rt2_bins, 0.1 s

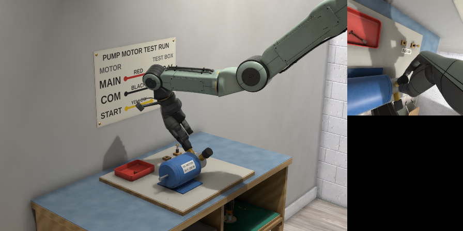R 615 -11 120, -68 18 -71, 36 -76 -54, 12, tips 18 35 149, 21 77 149, 8 54 83, -13 49 75. Base. Camera -63 1484 751, 42 -86 -30, -90 -44 0

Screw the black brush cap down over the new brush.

0 128 128 128 128 128 128 216 129 126 128 128 129 128 128 128 128 128 128 128 128 128 128
